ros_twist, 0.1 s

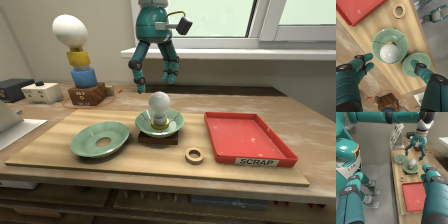R 367 -178 345, -1 89 -46, 100 2 2, 126, tips 0 -75 146, 12 74 147, -12 74 147. L 526 99 174, 0 1 -100, -88 48 0, 83, tips 0 51 145, 12 -49 147, -12 -49 147. Base. Head 9 29. Camera 196 15 276, 86 14 -49, 16 -99 0

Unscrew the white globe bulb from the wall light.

right_twist: {linear: {x: 0.000, y: 0.000, z: 0.000}, angular: {x: 0.00, y: 0.00, z: 0.00}}
right_gripper: {position: 0.126}
right_thumb: {thumb_x: 0.000, thumb_y: 0.000, thumb_z: 0.000}
right_index: {index_x: 0.000, index_y: 0.000, index_z: 0.000}
right_middle: {middle_x: 0.000, middle_y: 0.000, middle_z: 0.000}
left_twist: {linear: {x: 0.014, y: -0.004, z: -0.046}, angular: {x: 0.00, y: 0.03, z: -0.42}}
left_gripper: {position: 0.082}
left_thumb: {thumb_x: 0.000, thumb_y: -0.020, thumb_z: -0.004}
left_index: {index_x: 0.000, index_y: 0.010, index_z: 0.000}
left_middle: {middle_x: 0.000, middle_y: 0.010, middle_z: 0.000}
cmd_vel: {linear: {x: 0.000, y: 0.000}, angular: {z: 0.00}}
head: {pan: 0.00, tilt: 0.00}
